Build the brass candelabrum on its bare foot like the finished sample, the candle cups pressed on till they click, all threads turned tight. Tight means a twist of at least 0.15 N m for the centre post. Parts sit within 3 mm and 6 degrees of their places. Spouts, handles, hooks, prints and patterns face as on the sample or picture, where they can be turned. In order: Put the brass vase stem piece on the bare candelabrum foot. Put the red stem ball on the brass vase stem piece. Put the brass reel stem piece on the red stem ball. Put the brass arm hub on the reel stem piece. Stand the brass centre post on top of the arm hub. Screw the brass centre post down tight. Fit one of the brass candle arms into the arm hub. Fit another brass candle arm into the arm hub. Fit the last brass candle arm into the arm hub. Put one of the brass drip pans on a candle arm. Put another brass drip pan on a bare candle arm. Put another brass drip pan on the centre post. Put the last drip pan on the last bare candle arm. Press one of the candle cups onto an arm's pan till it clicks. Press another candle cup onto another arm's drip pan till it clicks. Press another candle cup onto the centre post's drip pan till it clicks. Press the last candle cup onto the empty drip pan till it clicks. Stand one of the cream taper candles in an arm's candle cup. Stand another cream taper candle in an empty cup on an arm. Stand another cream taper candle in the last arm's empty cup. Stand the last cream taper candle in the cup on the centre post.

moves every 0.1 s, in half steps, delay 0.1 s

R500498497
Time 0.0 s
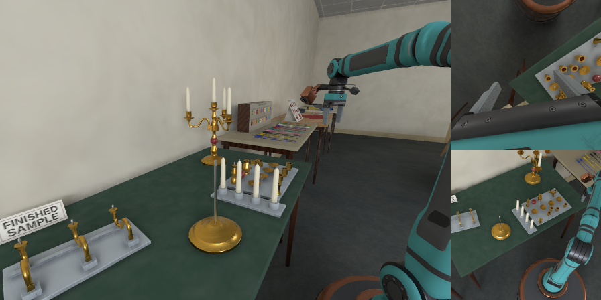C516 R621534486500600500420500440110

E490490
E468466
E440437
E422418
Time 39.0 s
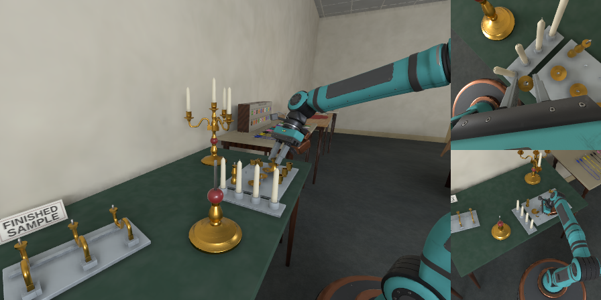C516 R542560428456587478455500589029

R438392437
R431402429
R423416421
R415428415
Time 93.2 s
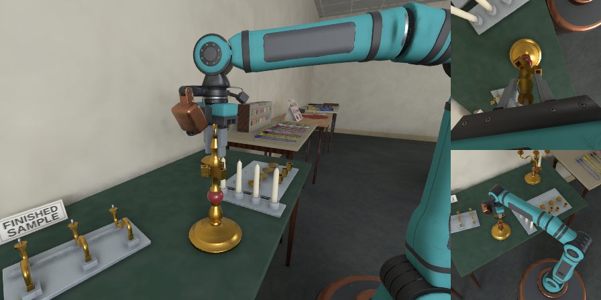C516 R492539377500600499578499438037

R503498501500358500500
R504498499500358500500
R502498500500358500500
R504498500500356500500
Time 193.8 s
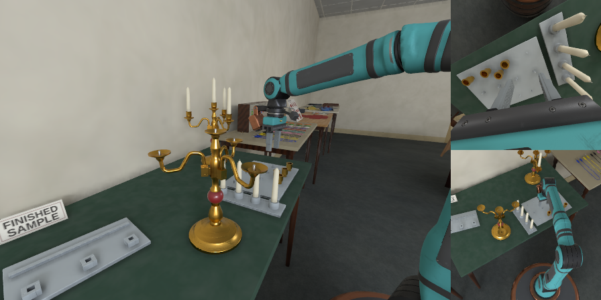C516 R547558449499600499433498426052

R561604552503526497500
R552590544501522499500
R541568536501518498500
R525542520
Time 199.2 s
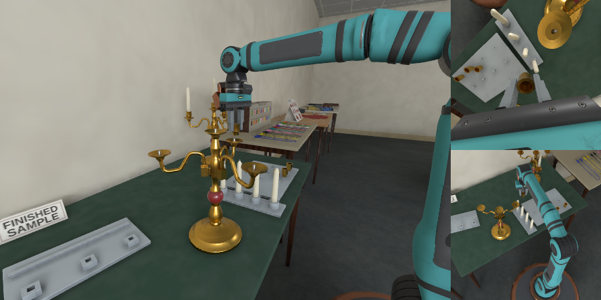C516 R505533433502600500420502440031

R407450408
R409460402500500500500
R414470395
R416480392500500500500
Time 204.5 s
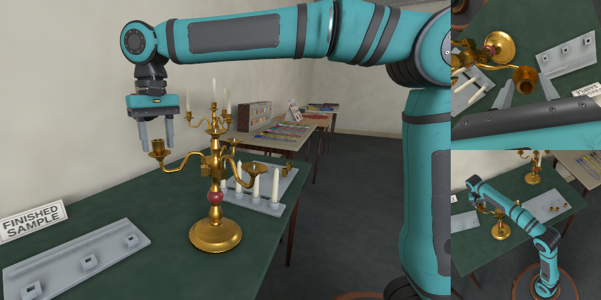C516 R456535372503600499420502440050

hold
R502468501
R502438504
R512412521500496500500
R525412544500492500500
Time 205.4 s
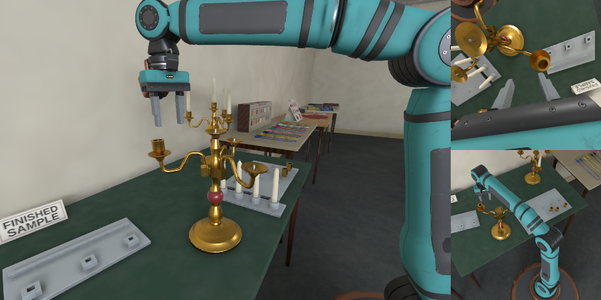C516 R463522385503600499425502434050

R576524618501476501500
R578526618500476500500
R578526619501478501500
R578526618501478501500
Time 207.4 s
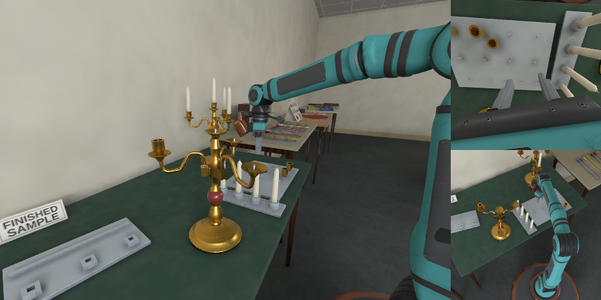C516 R536564461500600500478500402050

R604574560500480500500
R600572559500480500500
R586560550500484500500
R569548538500486500500
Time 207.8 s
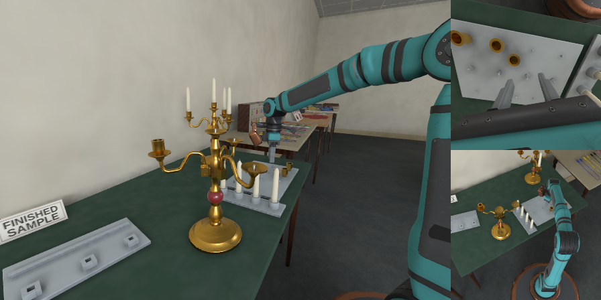C516 R552576471500600500489500401050

R542528524
hold
hold
R502498498
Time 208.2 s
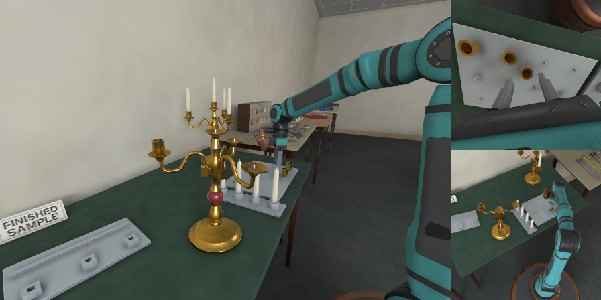C516 R559581475500600499494499400050

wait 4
R498498496
R496498496
hold
hold
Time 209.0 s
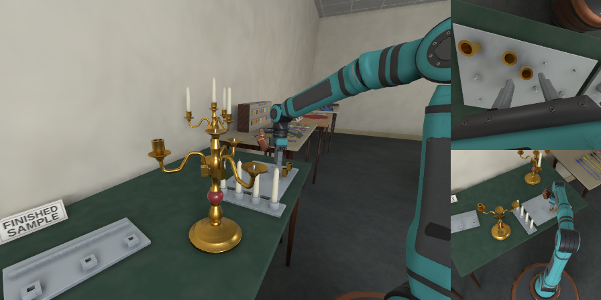C516 R559581475500600500494500400050

hold
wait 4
R502520498
R502540498
R502558498
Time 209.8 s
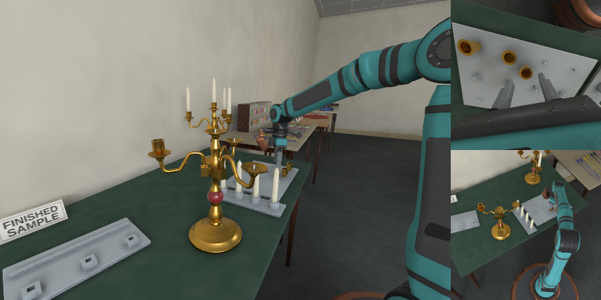C516 R559582475500600500494500400050

R500560498
R500552498
R500542498
R502524498
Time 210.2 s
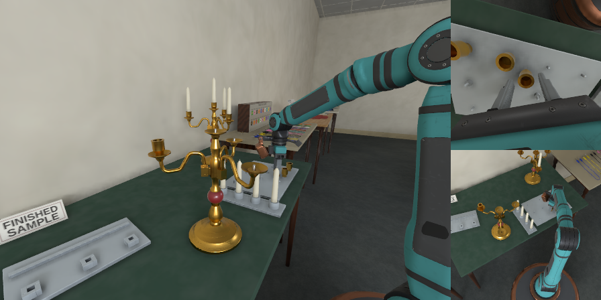C516 R559592475500600499494499400050

hold
hold
R500498498
R500498498502500500460
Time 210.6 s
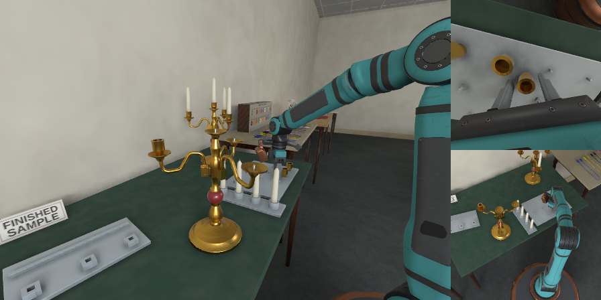C516 R559595475500600500494500400050

R500498498500500500460
R500498498500500500460
hold
hold
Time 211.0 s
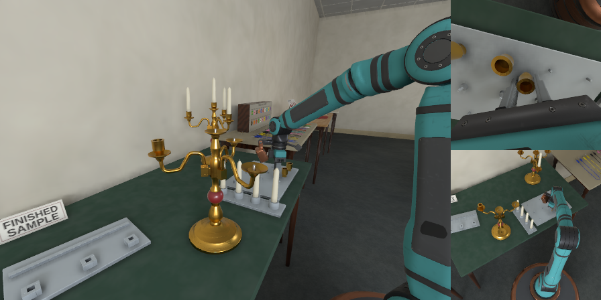C516 R559595474500600500494500400031

hold
R500472498
R498448496
R493424478
R485418455
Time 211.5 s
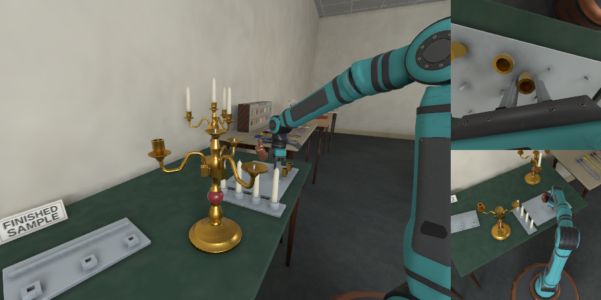C516 R559592475500600500494500400031

R476414427502500500500
R469412408
R464412396
R462414392500500502500
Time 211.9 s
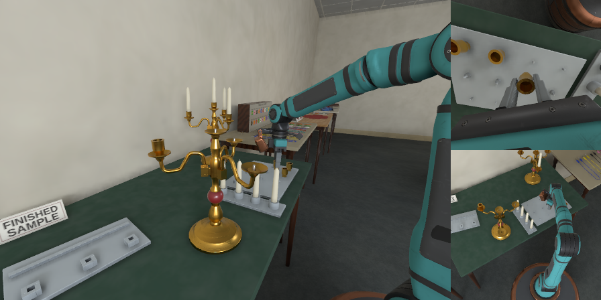C516 R556579465500600500494500400031

R462414392
R462414392
R462412392
R460414392
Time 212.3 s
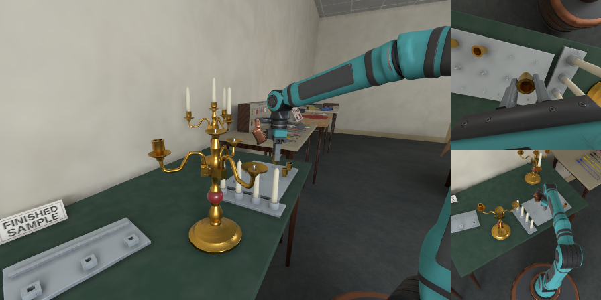C516 R550565448500600501494501400031

R460414390500500502500
R460418390
R462420386
R459424384
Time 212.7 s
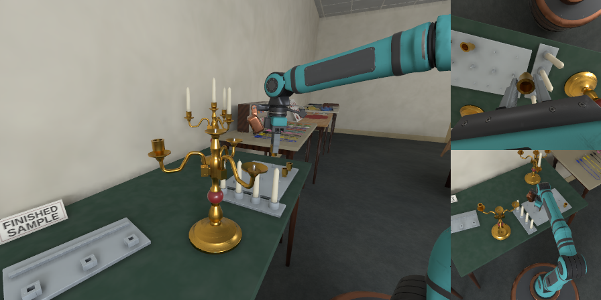C516 R543552430499600501494501400031

R459430382500500502500
R457434380
R457440378
R455446376
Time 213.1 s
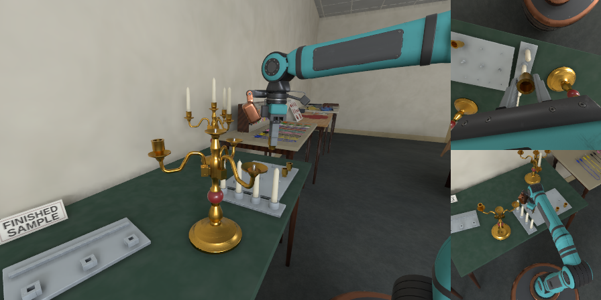C516 R536540412499600502494502400031

R455452372
R455456370500502502500
R455460370
R454464370
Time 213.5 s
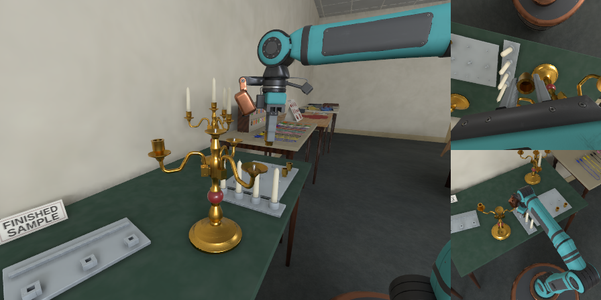C516 R529532391499600502494502400031

R454466369500500502500
R452468369
R452468369
R454468373
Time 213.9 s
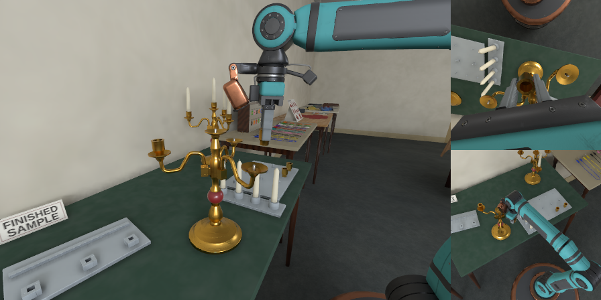C516 R522527371498600503494503400031

R461472388
R468478410
R481486443
hold
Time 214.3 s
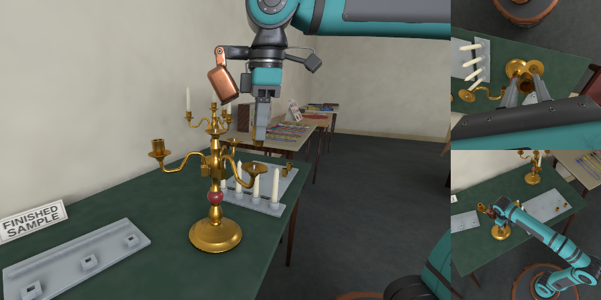C516 R515522352498600504494503400031

hold
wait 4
R504498500
hold
hold
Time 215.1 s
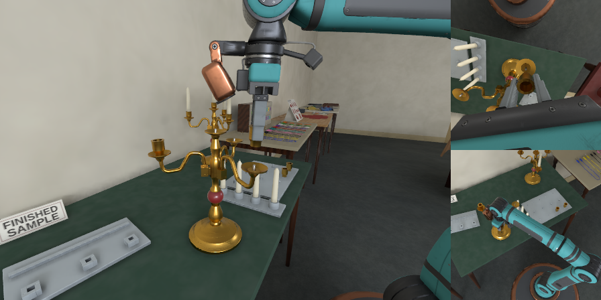C516 R513521349498600503494503400031

R502498500
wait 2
R502522500502500500500
R502544500
R502558500
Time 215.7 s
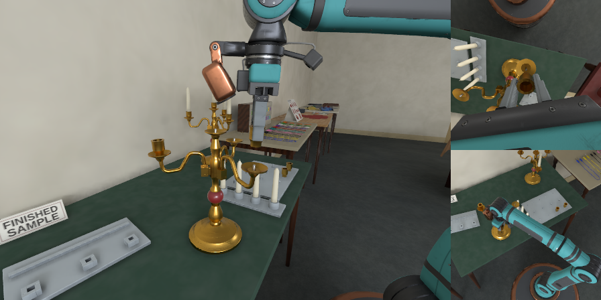C516 R513522349498600503494503400031

R502552500
R502540500
R502530498502500502500
R502526498504500502500
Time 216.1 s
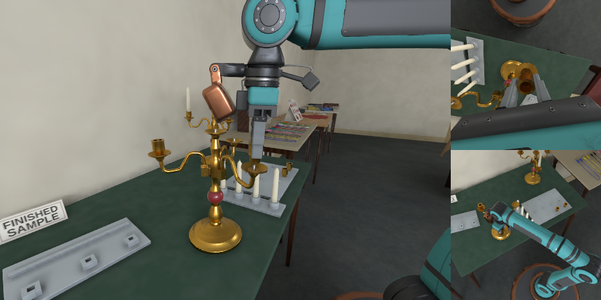C516 R513531349498600504494503400031

R504524496504500504500
R504526498506500504500
R504528498506500504500
R506528496506500504500
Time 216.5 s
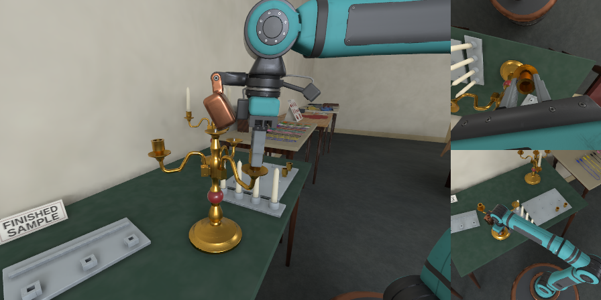C516 R514535349496600506494506400031

R504532498504500504500
R504528498
R504522498
hold
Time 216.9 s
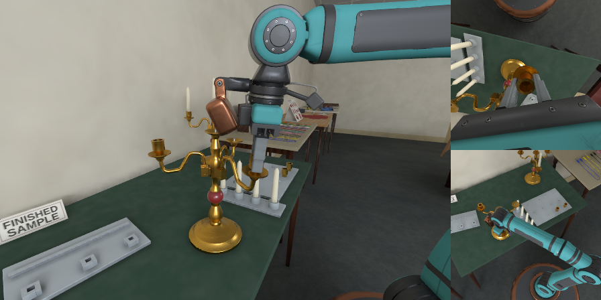C516 R514537348493599509494509401031

hold
R502508500498500496500
R500498502494500492500
R500490502491500491500
R500486502492500493519
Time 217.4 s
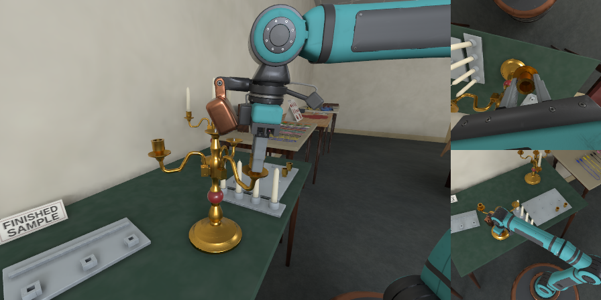C516 R514537349494600508494508400031

R500488502
R502492500498500498500
hold
hold
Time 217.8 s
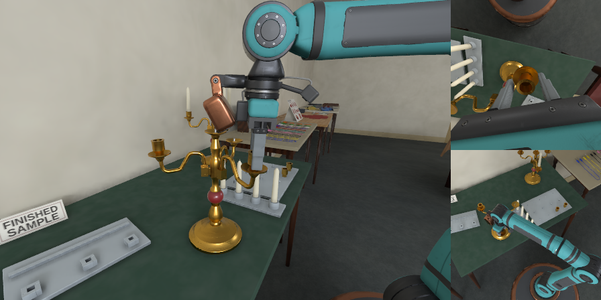C516 R514535349497600504494504400050

hold
R506466500
R518440501
R556436507
R595460518498500498503
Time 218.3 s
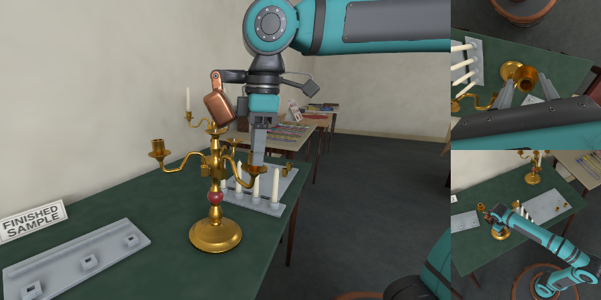C516 R514531349498600504494504400050

R620490539
R620512563
R595530589
R571542610
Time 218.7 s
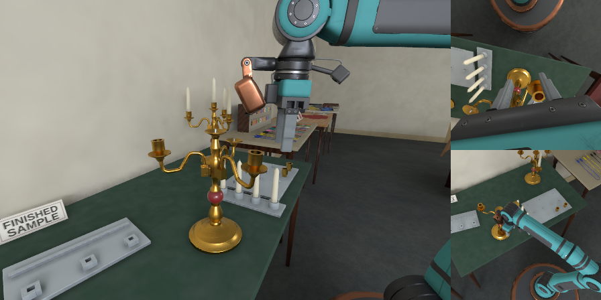C516 R530527354498600503494503400053

R551550623
R542554630500500498500
R538556632
R538556632
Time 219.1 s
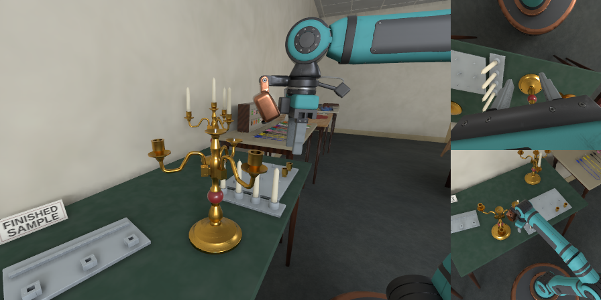C516 R540535373498600502494502400053

R538556632
R538556632
R538556634
R538556634500500498500
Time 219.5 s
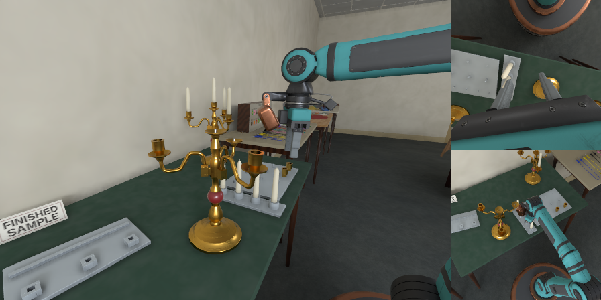C516 R546544394498600501494501400053

R540556634
R538556632
R540556632
R538556632
